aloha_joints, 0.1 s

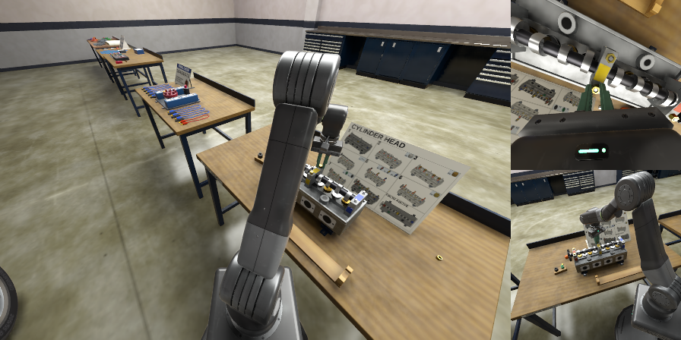R joints 26 38 73 0 68 -2, 522 -298 200, 0 0 -100, 41 91 0, 13. Torso joints 453. Base. Camera -84 -3 703, 75 -1 -66, -2 -100 0
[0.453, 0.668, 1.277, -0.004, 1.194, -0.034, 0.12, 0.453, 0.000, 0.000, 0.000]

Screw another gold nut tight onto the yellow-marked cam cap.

[0.453, 0.671, 1.275, -0.003, 1.196, 0.446, 0.00, 0.453, 0.000, 0.000, 0.000]
